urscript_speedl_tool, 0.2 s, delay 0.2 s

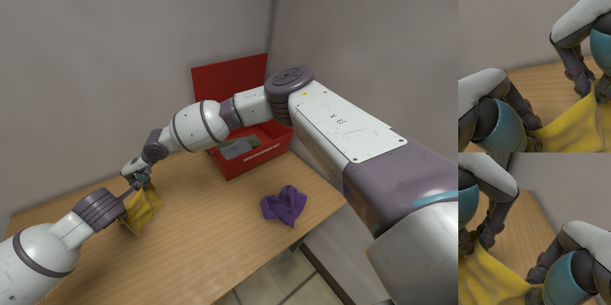R -365 623 417, -3 99 -10, -99 -2 13, 0, tips 20 45 153, 31 62 155, 6 64 152. L -401 625 307, 4 99 11, 88 1 -48, 0, tips 18 -45 153, 30 -62 155, 6 -67 153. Base. Head -12 45. Camera 1545, 0 71 71, 100 0 0

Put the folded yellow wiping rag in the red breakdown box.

speedl(in_tool([-0.009, -0.023, -0.128, 0.03, 0.03, 0.26]), a=5) # right
rq_move(255) # right
set_thumb([0.000, 0.000, 0.000]) # right
set_index([0.000, 0.000, 0.000]) # right
set_middle([0.000, 0.000, 0.000]) # right
speedl(in_tool([0.038, -0.016, -0.125, -0.07, 0.02, 0.26]), a=5) # left
rq_move(255) # left
set_thumb([0.000, 0.000, 0.000]) # left
set_index([0.000, 0.000, 0.000]) # left
set_middle([0.000, 0.000, 0.000]) # left
set_base([0.000, 0.000, 0.00])
set_head([0.00, 0.00])
